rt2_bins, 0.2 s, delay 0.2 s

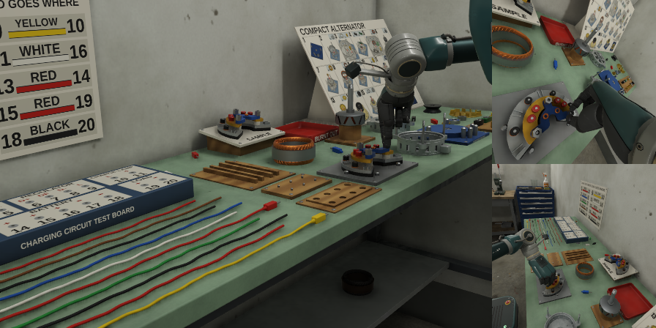R 466 -342 57, 0 0 -100, 61 -79 0, 2, tips 15 34 125, 16 57 126, 7 45 63, -10 43 56, -22 42 50. Base. Camera -179 815 368, 66 -71 -27, -74 -67 -4

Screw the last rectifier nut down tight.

0 128 128 128 128 128 127 254 126 120 130 127 136 131 128 128 128 128 128 128 128 128 128 128 128 128
